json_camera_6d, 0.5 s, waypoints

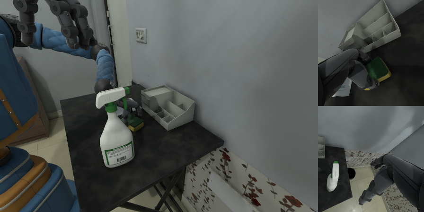R -175 -115 262, 0 88 48, 98 10 -18, 96, tips 17 -13 122, 29 106 123, 6 107 125, -18 107 121. L -127 70 729, -2 87 49, -61 38 -70, 52, tips 17 -13 124, 27 -81 125, 6 -81 124, -13 -40 64. Camera 1178, 0 -88 -48
{"right": {"position": [-0.175, -0.115, 0.262], "rotation": [0.211, -0.471, 0.857, 0.977, 0.103, -0.184], "gripper": 0.096, "thumb": [0.017, -0.013, 0.122], "index": [0.029, 0.106, 0.123], "middle": [0.006, 0.107, 0.125], "ring": [-0.018, 0.107, 0.121]}, "left": {"position": [-0.127, 0.070, 0.729], "rotation": [0.794, 0.306, -0.525, -0.607, 0.378, -0.699], "gripper": 0.052, "thumb": [0.017, -0.013, 0.124], "index": [0.027, -0.081, 0.125], "middle": [0.006, -0.081, 0.124], "ring": [-0.013, -0.040, 0.064]}}

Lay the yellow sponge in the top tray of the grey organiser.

{"right": {"position": [-0.175, -0.115, 0.262], "rotation": [0.211, -0.470, 0.857, 0.978, 0.102, -0.184], "gripper": 0.096, "thumb": [0.017, -0.013, 0.122], "index": [0.029, 0.106, 0.124], "middle": [0.006, 0.107, 0.125], "ring": [-0.018, 0.107, 0.121]}, "left": {"position": [-0.127, 0.070, 0.729], "rotation": [0.792, 0.305, -0.529, -0.611, 0.375, -0.698], "gripper": 0.029, "thumb": [0.018, -0.024, 0.122], "index": [0.026, -0.073, 0.124], "middle": [0.006, -0.074, 0.123], "ring": [-0.013, -0.040, 0.058]}}
